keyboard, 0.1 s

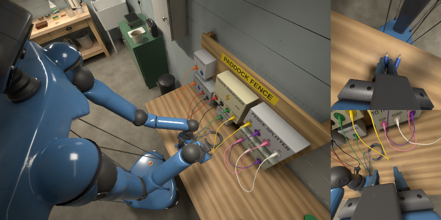R 97 800 253, 39 87 31, 41 14 -90, 42. L -48 1005 345, -40 87 -30, -61 0 79, 12. Base. Camera 1024, -13 83 55, 99 15 0

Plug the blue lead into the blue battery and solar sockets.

L> x12
